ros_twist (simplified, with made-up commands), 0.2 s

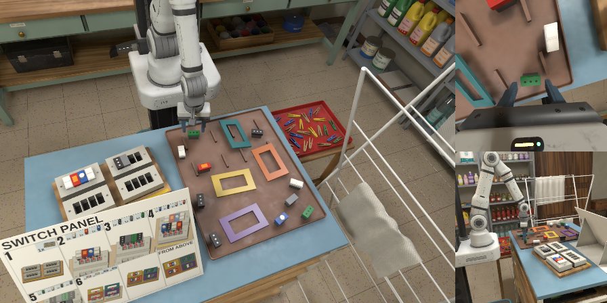R 365 24 906, -3 1 -100, -26 -97 0, 58. Base. Camera 1052 -190 1779, -51 28 -81, 35 93 10

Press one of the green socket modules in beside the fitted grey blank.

twist: {linear: {x: 0.004, y: -0.002, z: -0.043}, angular: {x: 0.00, y: 0.00, z: 0.00}}
gripper: {position: 0.058}
cmd_vel: {linear: {x: 0.000, y: 0.000}, angular: {z: 0.00}}
